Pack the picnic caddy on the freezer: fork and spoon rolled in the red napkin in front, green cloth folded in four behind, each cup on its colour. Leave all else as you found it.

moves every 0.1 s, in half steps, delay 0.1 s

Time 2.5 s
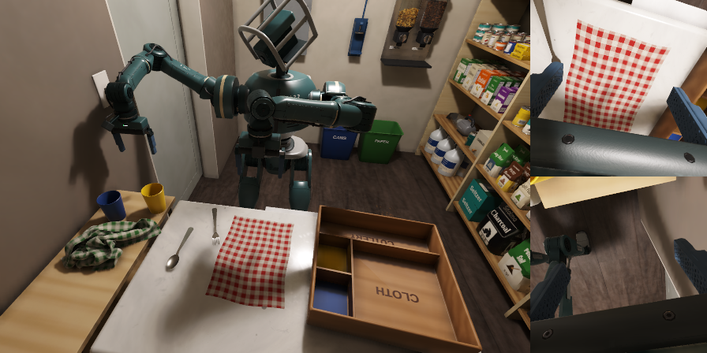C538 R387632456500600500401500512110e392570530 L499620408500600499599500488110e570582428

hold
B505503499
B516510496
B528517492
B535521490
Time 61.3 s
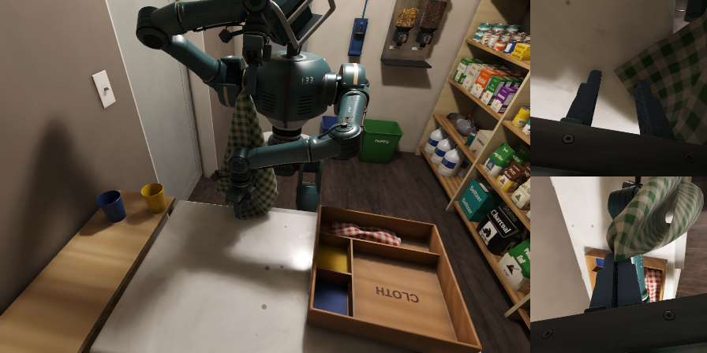C538 R493565424494590457505543590002e424533458 L484664410500600500547500588036e557591410

hold
hold
L500506500
L502520502
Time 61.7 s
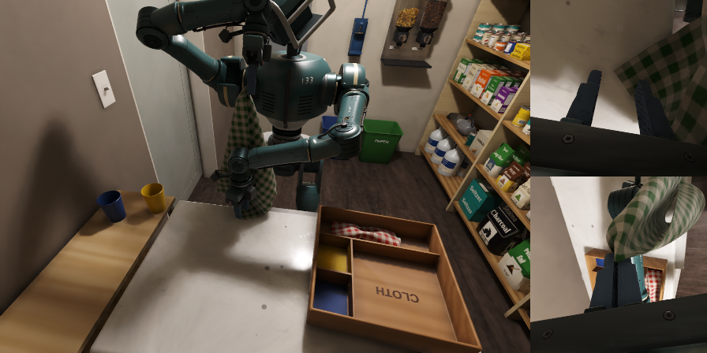C538 R493565424494590457505543590002e424533458 L484664409500600500547499588036e557592410

L503530504502500500500
L503532505504500499500
L503526505
L502514502
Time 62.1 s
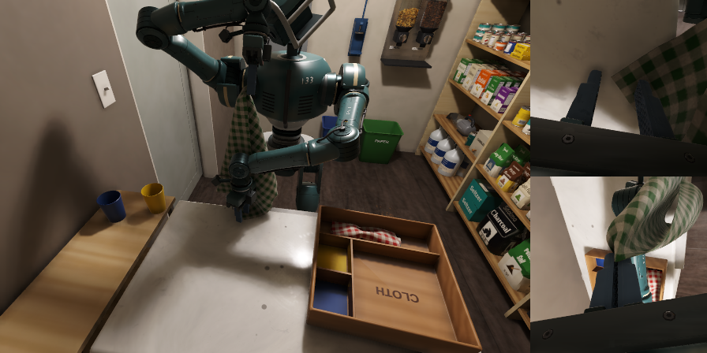C538 R493565424494590457505543590002e424533458 L485670410501600502547498588036e557595410

L500506500
L500506500
L500506500
L500508500
L500508500500500498463
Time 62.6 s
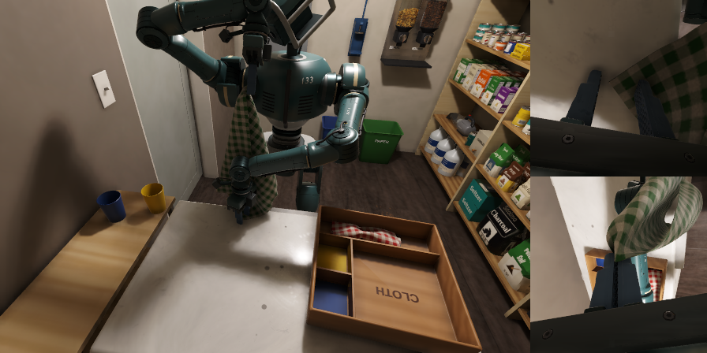C538 R493565424494590457505543590002e424533458 L485671410501600502547498588036e557596410

L500506500
hold
hold
hold
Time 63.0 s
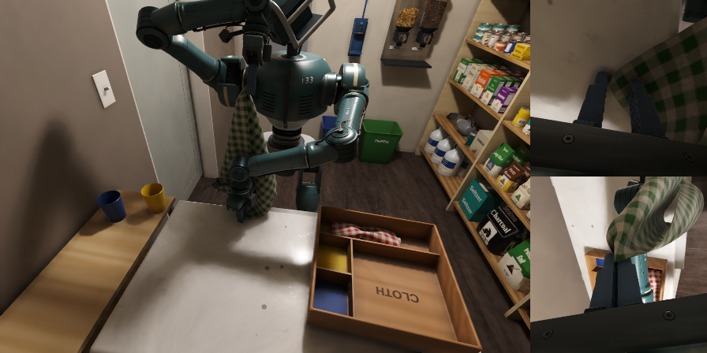C538 R493565424494590457505543590002e424533458 L485671410502600502547497588019e556596411

hold
L502506500
hold
hold
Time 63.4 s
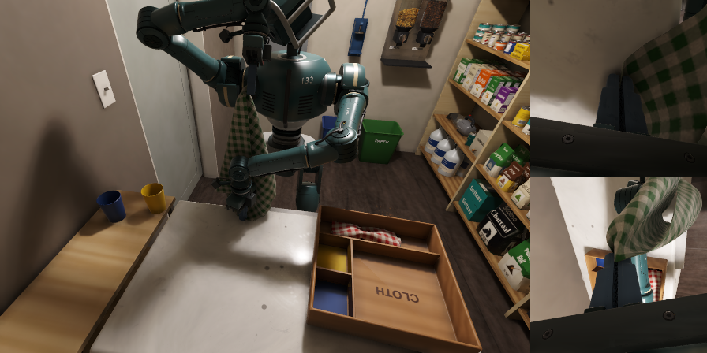C538 R493565424494590457505543590002e424533458 L485671410501600502547498588002e556596410

hold
R474512503502498498500 L519466502501474506500
R449526508503498495500 L538426507502448510500
R439530510505498495500 L542408508502440512500
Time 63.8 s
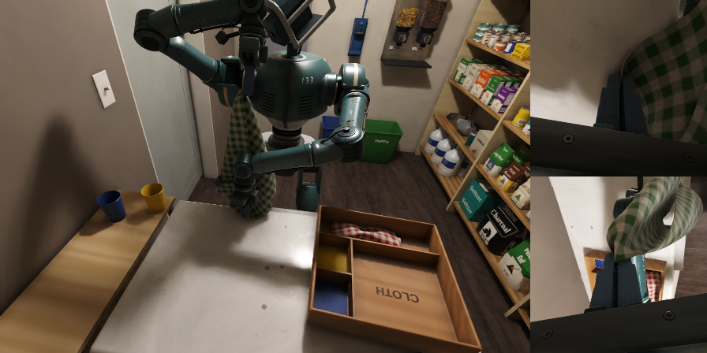C538 R487568425496591458505542590002e418538461 L489663411497600502529499596002e564592408

R439530512505498495500 L542408508502440512500
R439530510505498495500 L544408505502440512500
R439530510507498494500 L544410507502440510500
R435534511507498493500e448552553 L546412507502440510500
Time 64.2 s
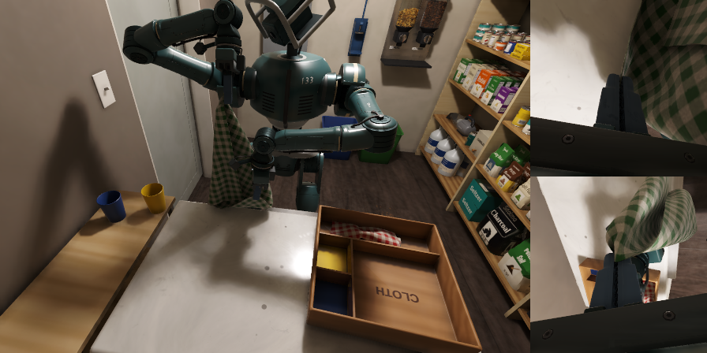C538 R473575427501592461505539592002e405549468 L499643413486599499484499599001e580581405

R431536512505498493500 L550414506502440512500
R427538513505498493500 L553416508502440512500
R421544512507498493500 L556418507502440510500
R416546511509496492500 L558420507502440510500
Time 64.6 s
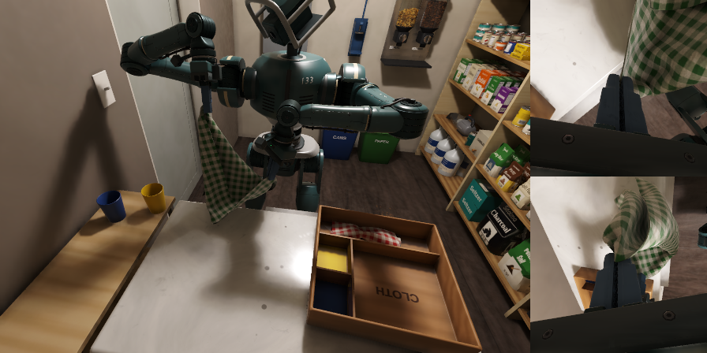C538 R459582429506593464506536593002e396559479 L509627415479598493447495585001e593574407

R415548513509496492500 L559422509502440512500e569454527
R419548514507498493500 L559426509502442512500e566454532
R424548515505498493500 L557432511502446510500
R433552524505498495500 L551452520502452508500
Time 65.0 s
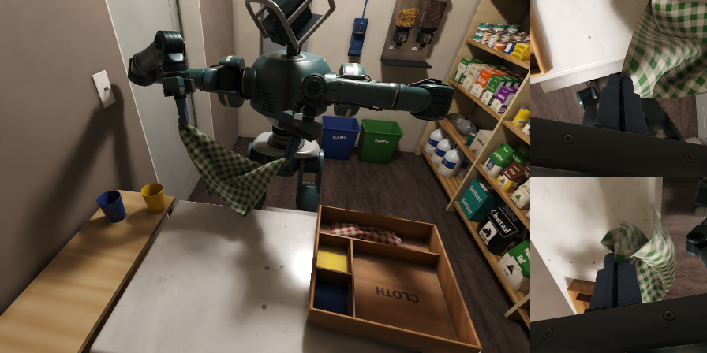C538 R438595432514594469506530595002e390577502 L524608417475595483414486549001e611562414

R447556531 L542476528501460504500
R466562535 L531506532498472502500
R482568532 L520536531498484500500
R493570514498500502500 L511558512497492496500
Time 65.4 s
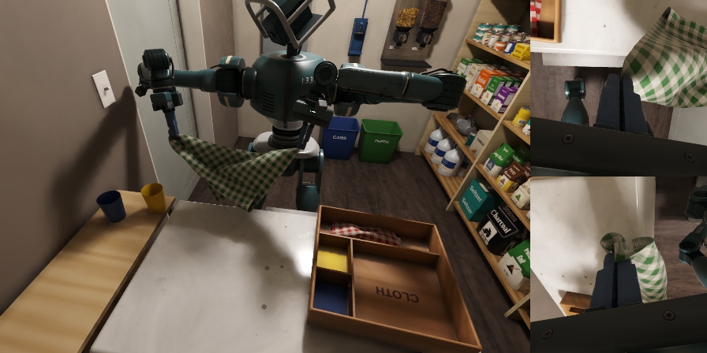C538 R430607439515594471505529596002e391584515 L530607423477594476406484530001e616560418

R494572489497500505500e506512519 L504570487497496496500e492516491
R490570461497502507500 L498572462495498497500e491536487
R488568441497502505500 L494570440495498497500e493548485
R485564426497502505500 L493564424495498497500e492540489
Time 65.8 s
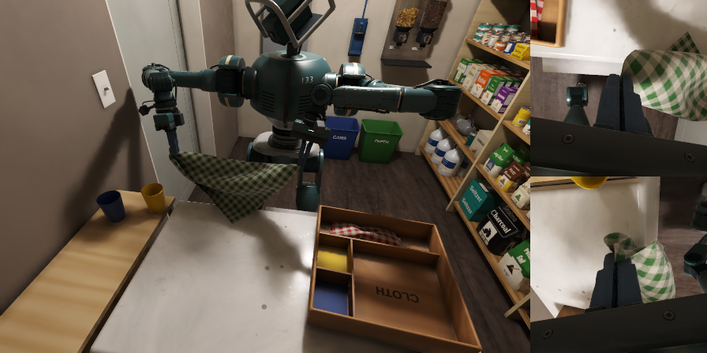C538 R428622434511594469505531595002e392586519 L531622418480594473405487527001e615565415

R483556416497502505500 L491556416495498495500
R482550410497502505500 L490550410493498495500
R483546407495502505500 L491546406493498497500
R483542406495502505500 L488542402495498497500
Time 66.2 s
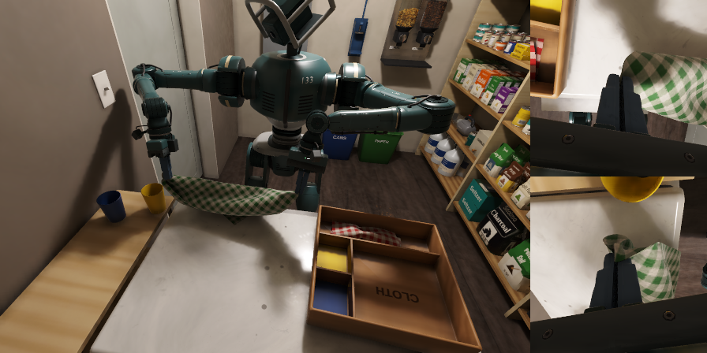C538 R424635415508594467505533594002e390582504 L529635399484594470404492526001e613573413

R483540404495502505500 L488540402495498497500e471516488
R484538401495502505500 L486538403493498497500
R484538401495502507500e518496409 L486540403493498497500
R484540401497502507500e524498407 L486540403493498495500
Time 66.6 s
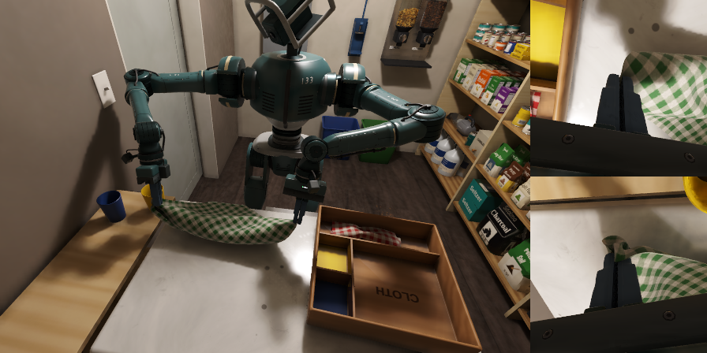C538 R420644394503593464505536593002e391581486 L526644378486593466403495525001e607578410

R486540401497504505500e528506415 L487540405
R487542405495504503500e534514414 L485540405495498497500
R489540404495502505500 L483542406493498497500
R490540410495502505500 L483542414493498497500
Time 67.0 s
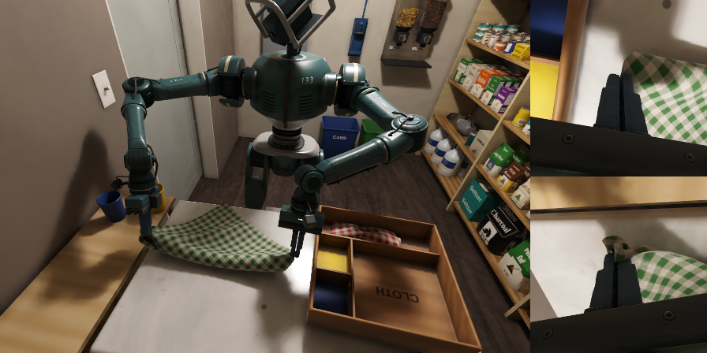C538 R416655371498592462505538592002e400583462 L523654354490592463403499524001e594586406

R494544418495502505500 L484542422493498497500
R498544429495502505500 L483544434493498495500
R503542442497502505523 L483542446
R503526467502502502500 L490524469496500499500
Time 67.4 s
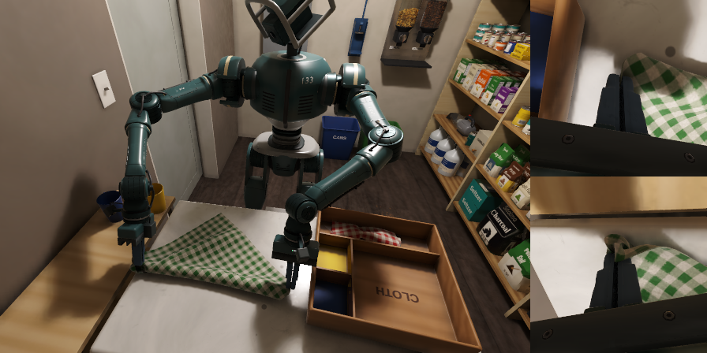C538 R415664357494591460504541591002e408589451 L520663341493591459403503523001e584592406

R502502491508504498540 L496506491
R502468508508504498540
R504442518508502498540
R502432522508502498540
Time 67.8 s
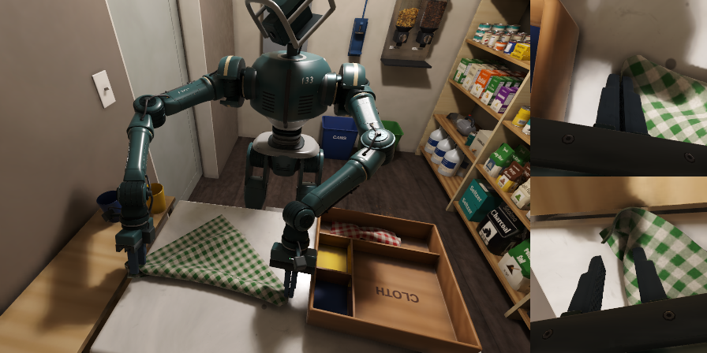C538 R416661356494593464506536593035e412590446 L519665338493590458403504523001e579595406

R509436525508502498500
R531454541510502498500
R553474561512502498500
R563484569512502498500
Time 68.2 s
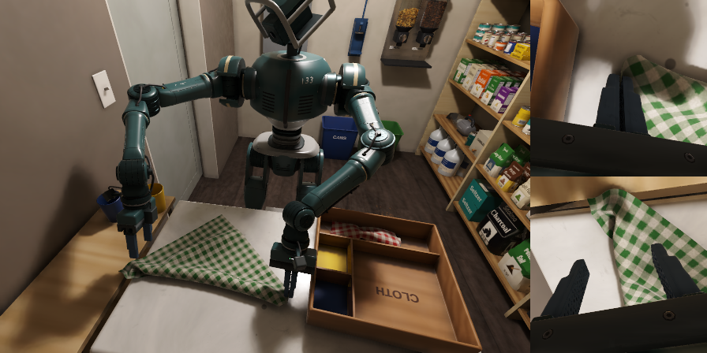C538 R421650364495596471508529595070e408582450 L519665338493591458403503523001e579595406

R563484569510502498500e483476526
R565484570510502498500
R565484570512504498500
R565484570512504498500
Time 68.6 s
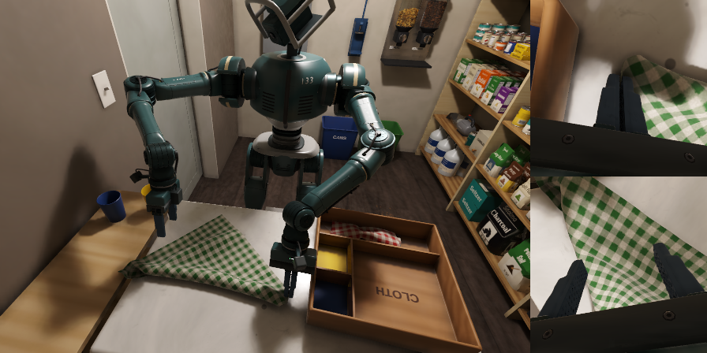C538 R437645381496598479510521597071e403577457 L519665338493591458403503523001e579595406

R565484569512502498500
R565484569512502498500
R567488568512502498500
R572502555511502496500e514490481
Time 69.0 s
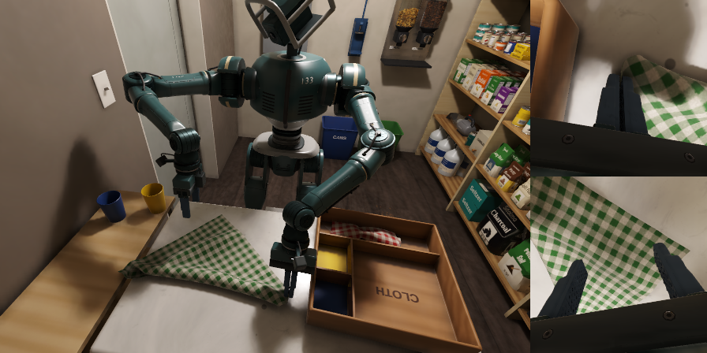C538 R449643395497599486512514598071e403575458 L519665338493591458403503523001e579595406

R577518539511502496500
R580526533512502498500
R580528533510502498500
R580526533510502498500
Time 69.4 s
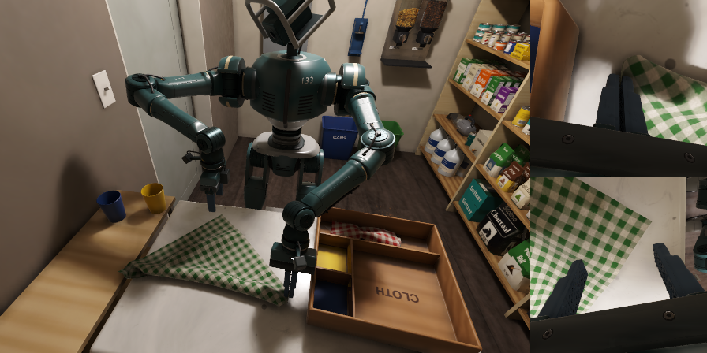C538 R467646404499600495514505599071e408575451 L519665338493591458403503523001e579595406

R573524530510502498500
R547514519
hold
hold
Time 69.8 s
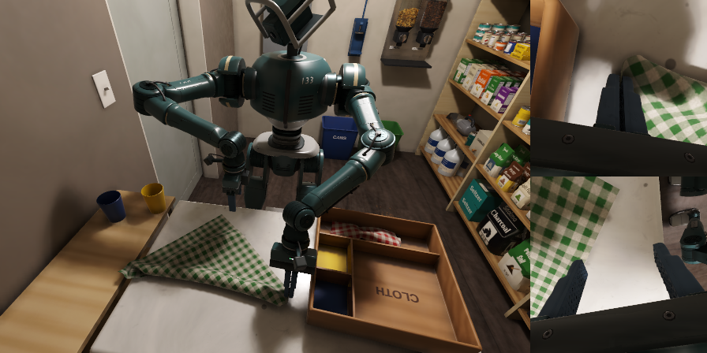C538 R480650409500600500515500599071e415577443 L519665338493591458403503523001e579595406

hold
hold
R469522508500496500466
R440546516500492500500
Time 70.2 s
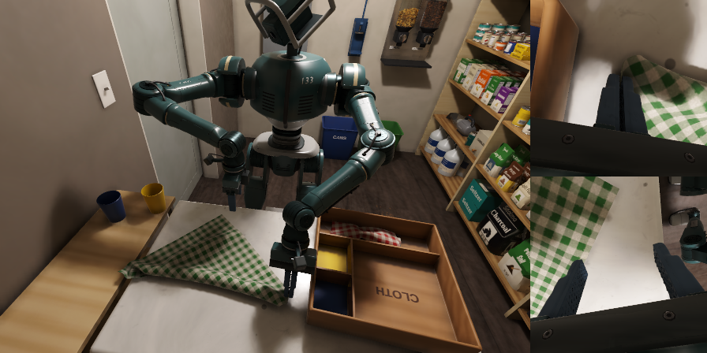C538 R479651409500600500514500599071e415577443 L519665338493591458403503523001e579595406

R434560517502492498500
R447560513500492498500e472520532
R469538508500494500500
hold
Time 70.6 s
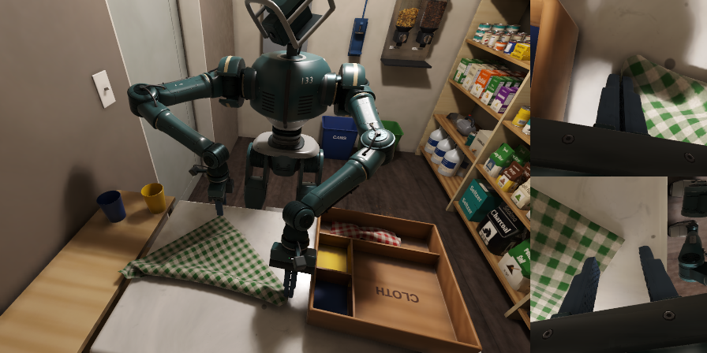C538 R466663412501600500508500600038e407582451 L519665338493591458403503523001e579595406

hold
R500500500
R500502500 L498500500
R500504500498500500500 L492498510
R500508498 L486498521
